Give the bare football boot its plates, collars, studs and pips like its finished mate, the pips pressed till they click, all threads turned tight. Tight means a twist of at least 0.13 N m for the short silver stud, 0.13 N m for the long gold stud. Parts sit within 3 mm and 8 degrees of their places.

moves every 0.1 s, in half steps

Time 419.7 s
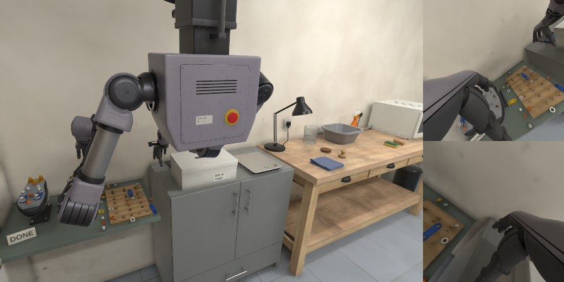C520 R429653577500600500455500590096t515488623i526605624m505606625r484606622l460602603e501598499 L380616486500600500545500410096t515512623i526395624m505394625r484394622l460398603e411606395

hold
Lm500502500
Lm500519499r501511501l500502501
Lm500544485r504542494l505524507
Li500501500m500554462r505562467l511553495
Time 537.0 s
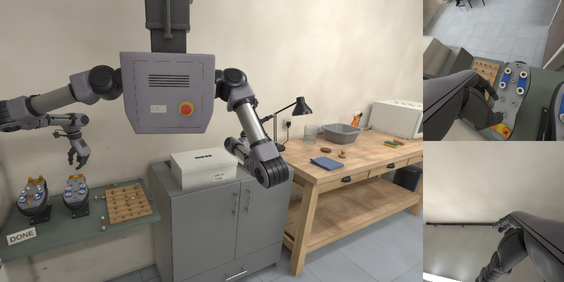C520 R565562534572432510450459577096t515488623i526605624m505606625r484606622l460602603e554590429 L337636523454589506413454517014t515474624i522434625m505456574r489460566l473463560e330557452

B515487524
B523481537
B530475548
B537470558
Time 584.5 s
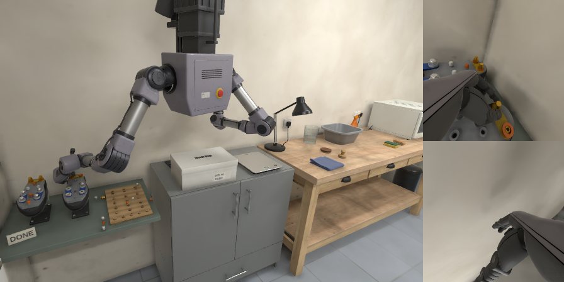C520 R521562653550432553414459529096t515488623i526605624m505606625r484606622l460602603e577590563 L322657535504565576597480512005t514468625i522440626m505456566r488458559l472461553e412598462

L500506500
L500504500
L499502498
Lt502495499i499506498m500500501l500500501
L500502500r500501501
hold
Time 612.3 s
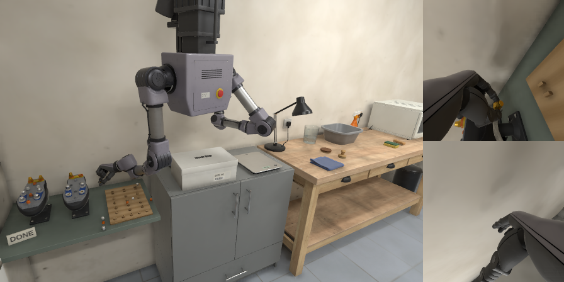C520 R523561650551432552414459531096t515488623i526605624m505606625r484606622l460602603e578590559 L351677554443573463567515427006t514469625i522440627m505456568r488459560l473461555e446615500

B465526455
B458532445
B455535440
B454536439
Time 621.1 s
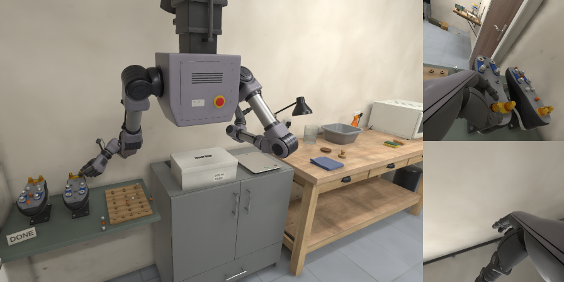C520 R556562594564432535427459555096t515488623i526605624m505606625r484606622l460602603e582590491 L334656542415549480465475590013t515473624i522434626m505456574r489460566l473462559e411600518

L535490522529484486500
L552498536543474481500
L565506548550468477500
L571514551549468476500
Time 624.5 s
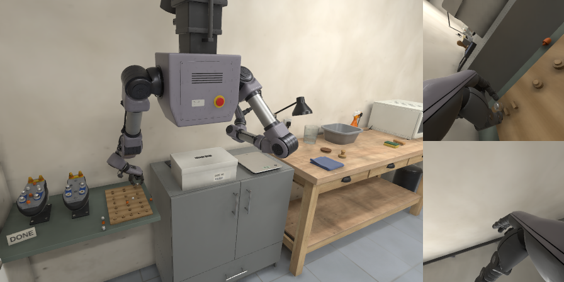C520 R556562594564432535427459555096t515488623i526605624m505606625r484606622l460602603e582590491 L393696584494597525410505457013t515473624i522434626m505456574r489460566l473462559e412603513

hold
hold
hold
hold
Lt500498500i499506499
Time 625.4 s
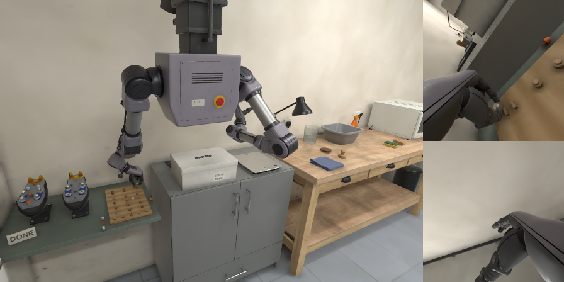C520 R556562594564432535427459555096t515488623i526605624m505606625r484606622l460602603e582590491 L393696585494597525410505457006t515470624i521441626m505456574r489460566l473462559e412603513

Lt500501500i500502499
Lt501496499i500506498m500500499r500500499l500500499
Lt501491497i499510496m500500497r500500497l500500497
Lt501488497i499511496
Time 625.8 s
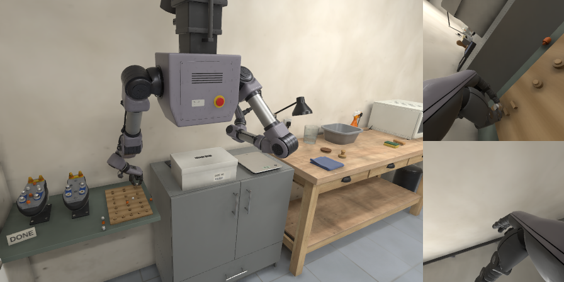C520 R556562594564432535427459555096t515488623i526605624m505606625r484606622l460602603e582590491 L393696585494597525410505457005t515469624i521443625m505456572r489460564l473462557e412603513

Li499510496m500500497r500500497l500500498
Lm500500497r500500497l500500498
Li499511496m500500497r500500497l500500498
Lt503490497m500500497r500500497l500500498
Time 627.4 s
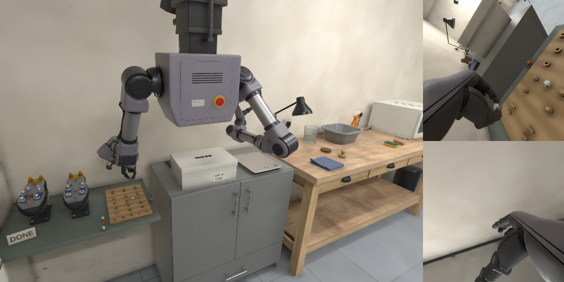C520 R556562594564432535427459555096t515488623i526605624m505606625r484606622l460602603e582590491 L387676570498596526404505474004t515468624i521443625m505455563r488458556l472460551e411609496

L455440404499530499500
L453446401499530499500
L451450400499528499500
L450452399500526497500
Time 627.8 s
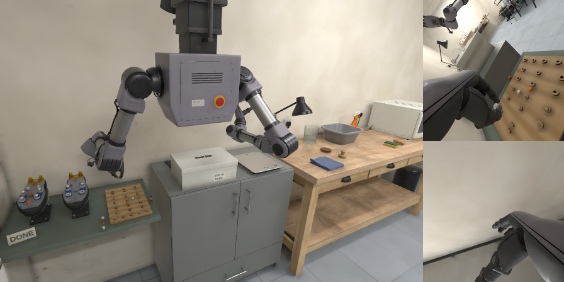C520 R556562594564432535427459555096t515488623i526605624m505606625r484606622l460602603e582590491 L377665550503597526400505494004t515468624i521443625m505455563r488458556l472460551e400607479

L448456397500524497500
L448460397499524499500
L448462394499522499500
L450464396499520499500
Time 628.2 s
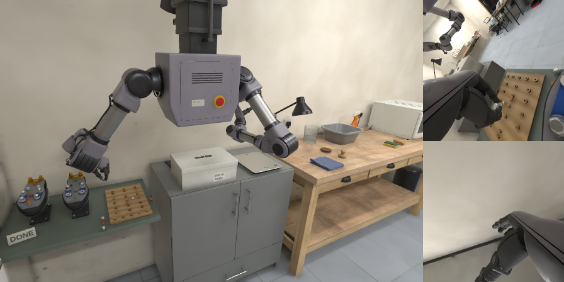C520 R556562594564432535427459555096t515488623i526605624m505606625r484606622l460602603e582590491 L366656527508597525401506510004t515468624i521443625m505455563r488458556l472460551e386598461

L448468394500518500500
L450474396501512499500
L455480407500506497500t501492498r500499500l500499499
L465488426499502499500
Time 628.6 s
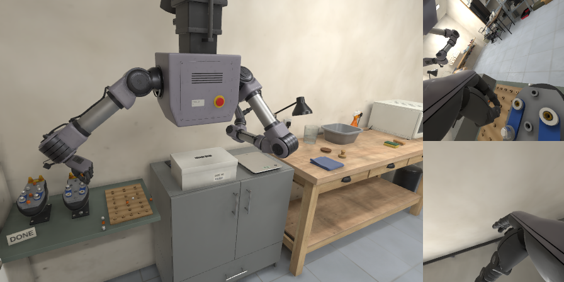C520 R556562594564432535427459555096t515488623i526605624m505606625r484606622l460602603e582590491 L356651506511596524402506518000t516462622i521451623m505455563r488457556l472460551e374580444

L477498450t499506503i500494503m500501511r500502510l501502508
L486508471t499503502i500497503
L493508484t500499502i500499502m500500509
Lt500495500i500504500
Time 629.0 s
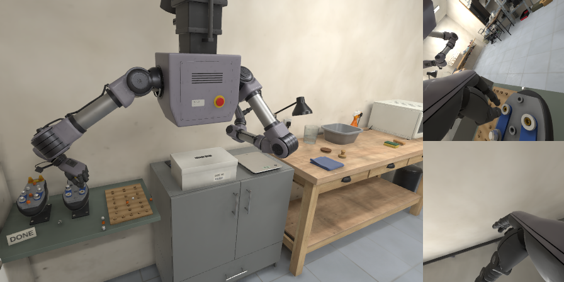C520 R556562594564432535427459555096t515488623i526605624m505606625r484606622l460602603e582590491 L354652501511596524402507518000t515464624i521447626m505456573r489460566l473462559e371574440

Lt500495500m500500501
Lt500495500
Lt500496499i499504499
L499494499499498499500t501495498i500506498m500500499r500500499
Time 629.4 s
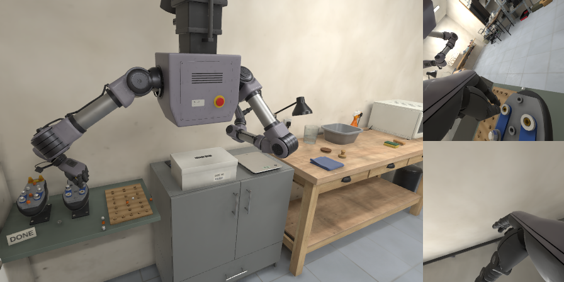C520 R556562594564432535427459555096t515488623i526605624m505606625r484606622l460602603e582590491 L354652501511597524402507518000t515460625i521450626m505456574r489460566l473462559e371574440

L494474497496492496500t500501499i500500499
L485456493490484490500t500508500i501490501r500501500
L469454485483468483500t500512500i501484500m500500501r500500501
L458460482479454476500i502483500
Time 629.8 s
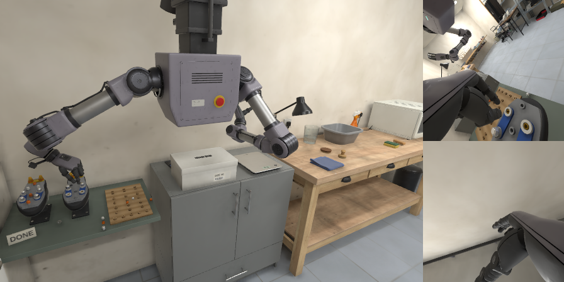C520 R556562594564432535427459555096t515488623i526605624m505606625r484606622l460602603e582590491 L349643498516597517401517499006t515469624i521441627m505456574r489460566l473462559e367567440

L454472481482448473500i501490498
L456482484485450473500
L466492485488460479500i500499500
L478502491492470486500
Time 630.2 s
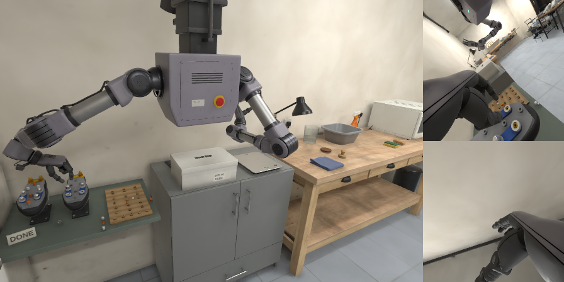C520 R556562594564432535427459555096t515488623i526605624m505606625r484606622l460602603e582590491 L341640495528595515412532465013t515473624i522434625m505456575r489460566l473462559e365566443

L486510494496480490500
L493512496497488494500
L499510499
hold
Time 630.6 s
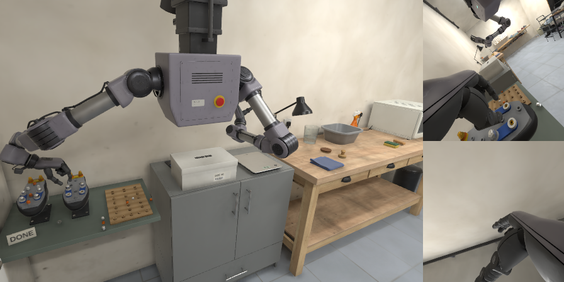C520 R556562594564432535427459555096t515488623i526605624m505606625r484606622l460602603e582590491 L340642494531594515416534458013t514473624i522434625m505456575r489460566l473462559e365569445

hold
hold
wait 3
L502486496489496503500
L507476490474492505500
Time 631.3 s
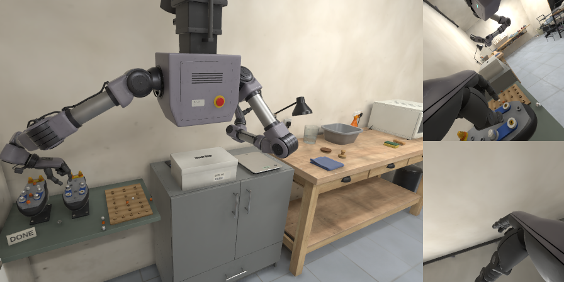C520 R557562594564432535427459555096t515488623i526605624m505606625r484606622l460602603e582590491 L340641494530595512416532456013t514473624i522434625m505456575r489460566l473462559e365567444

L517494486460486510500
L527524485449478516500
L540548487446468524500
L550560491453462529500
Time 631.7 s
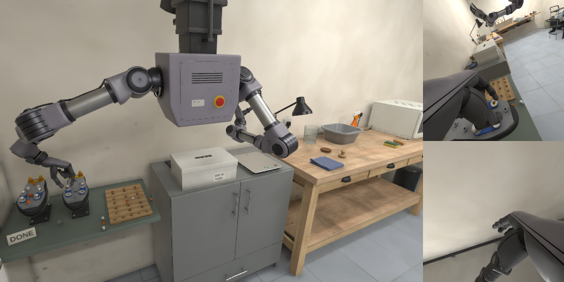C520 R556562594564432535427459555096t515488623i526605624m505606625r484606622l460602603e582590491 L344643490521597486421509440013t514473624i522434625m505456575r489460566l473462559e364558437

L565568501465456530500
L582572516482450531500
L594560532505448523500
L602548540522446515500
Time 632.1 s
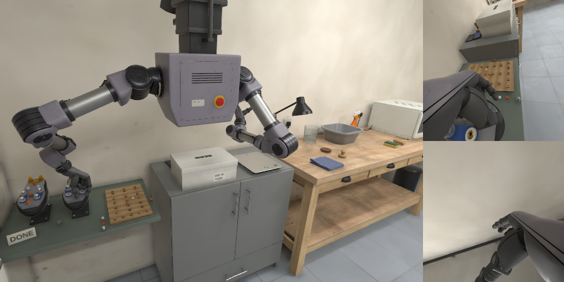C520 R556562594564432535427459555096t515488623i526605624m505606625r484606622l460602603e582590491 L361659492508596472451480415013t515473624i522434625m505456575r489460566l473462559e369557428

L591540534537446509500
L576544521542448509500
L543568487531458512500
L519594457518470513500
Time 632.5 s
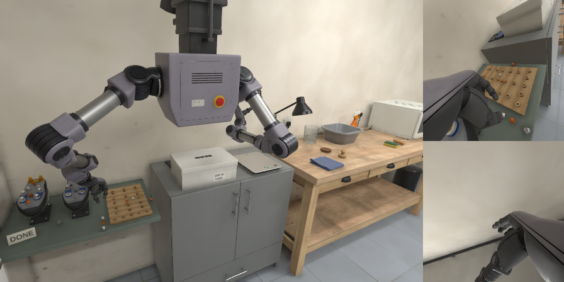C520 R556562594564432535427459555096t515488623i526605624m505606625r484606622l460602603e582590491 L377669496506600499485500401013t515473624i522434625m505456575r489460566l473462559e389569415

L509588452505484511500
L508564462498494507500
L505542476496498504500
L505528485
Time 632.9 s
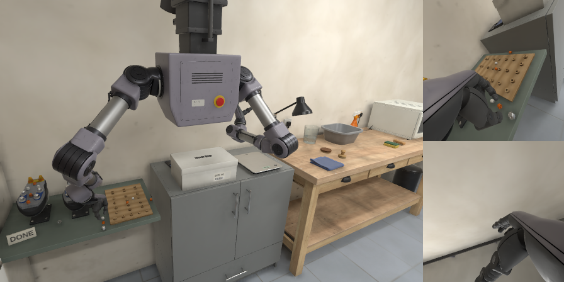C520 R556562594564432535427459555096t515488623i526605624m505606625r484606622l460602603e582590491 L378684488500600501492501400013t515473624i522434625m505456575r489460566l473462559e404579414

L503514492
hold
hold
hold
hold
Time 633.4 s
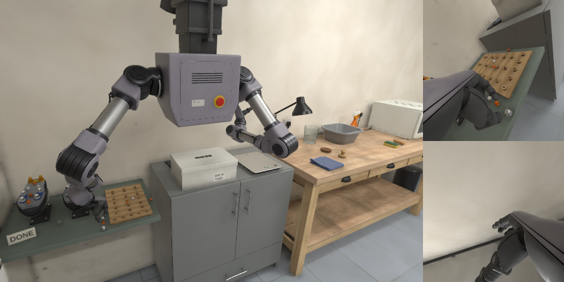C520 R556562594564432535427459555096t515488623i526605624m505606625r484606622l460602603e582590491 L379685487500600500492500400013t515473624i522434625m505456575r489460566l473462559e405580414

hold
hold
L500522500
L500542500
L501552501500498500500
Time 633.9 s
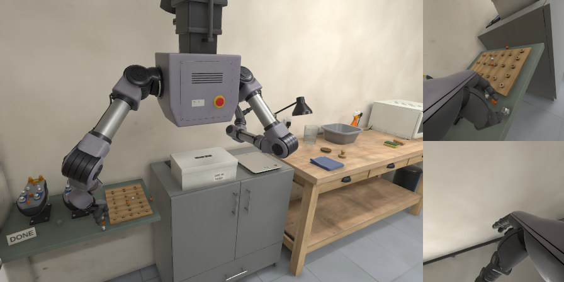C520 R556562594564432535427459555096t515488623i526605624m505606625r484606622l460602603e582590491 L379691487500600500492500400013t515473624i522434625m505456575r489460566l473462559e407584416

L500550500
L500536500
L500520500
L501512499
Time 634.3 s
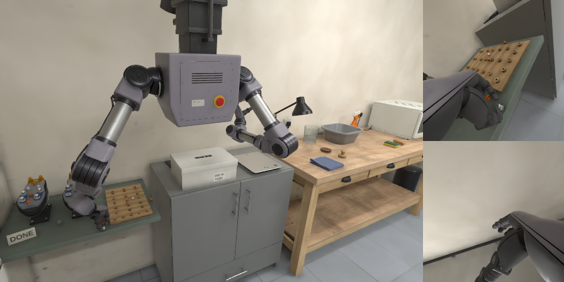C520 R556562594564432535427459555096t515488623i526605624m505606625r484606622l460602603e582590491 L379698487500600500493500400013t515473624i522434625m505456575r489460566l473462559e410590421

L500508500
hold
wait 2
Lt501497500i500503500
Lt501495500i500504500
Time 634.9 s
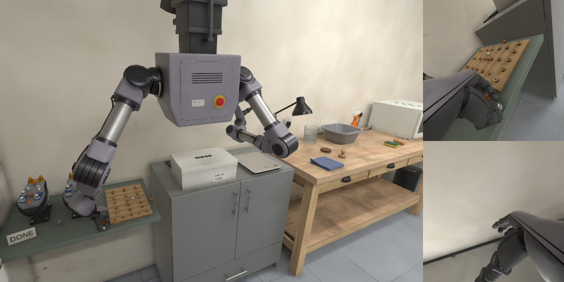C520 R556562594564432535427459555096t515488623i526605624m505606625r484606622l460602603e582590491 L379699487500600500493500400011t515471624i522435625m505456575r489460566l473462559e410591422

Lt500495500i499504500
Lt500496500i500505500
Lt500496500i500505500
Lt500498500i500501500
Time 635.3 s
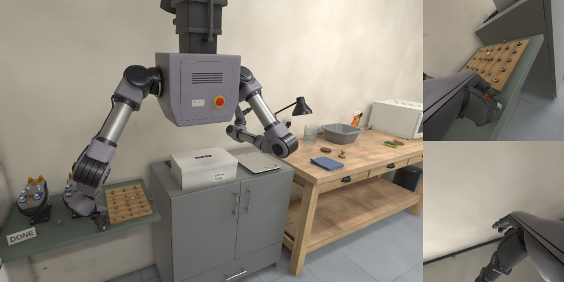C520 R556562594564432535427459555096t515488623i526605624m505606625r484606622l460602603e582590491 L379699487500600500493500400005t515467625i522439626m505456575r489460566l473462559e410591422

Lt501497499i500504499m500500499r500500499
Lt501493497i500508497m500500497r500500497l500500498
Lt501489497i499511496
Lt501490497m500500497r500500497l500500497
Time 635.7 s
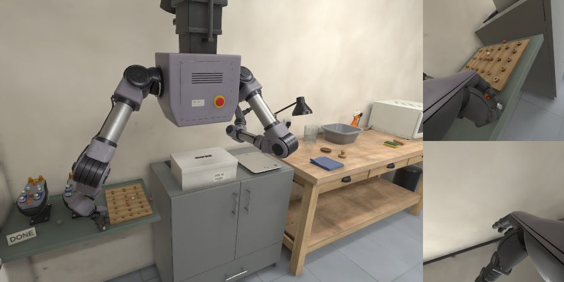C520 R556562594564432535427459555096t515488623i526605624m505606625r484606622l460602603e582590491 L379699487500600500493500400003t514466624i522441625m505456572r489460563l473462557e410590422

Lt501489497i499510496m500500497r500500497
Lt502490497m500500497r500500497l500500498
Lm500500497r500500497l500500498
Lm500500497r500499497l500500498
